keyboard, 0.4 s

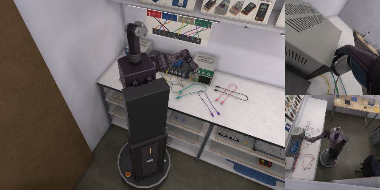R 411 1190 1288, 5 100 4, 88 -2 -48, 13, tips 8 27 104, 25 50 106, 4 54 106, -11 47 103, -23 45 92. Base. Camera 2125, -2 76 65, 100 3 0

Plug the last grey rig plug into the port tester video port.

> a2 s16 x13 thumb -2 -4 4 index 1 2 1 middle 0 0 1 ring 0 1 1 little 0 -1 0 B 0 0 0.1
